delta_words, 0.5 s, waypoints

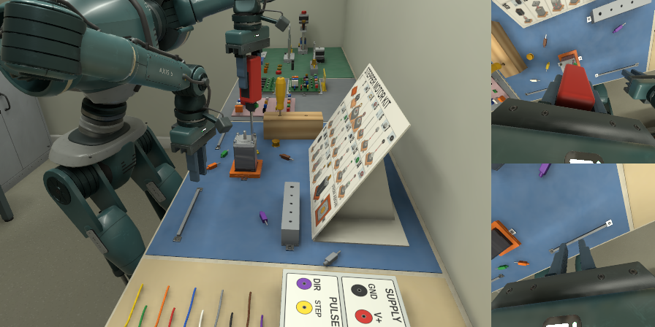R -124 405 701, -1 100 -1, -39 -1 -92, 22. L -1 252 873, 0 100 -1, -61 -1 -79, 42. Base. Camera 516, -2 48 88, 100 5 0

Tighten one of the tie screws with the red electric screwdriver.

R right 1 tipaway 0 L right 1 down 9 tipaway 0 close 10 B500500500
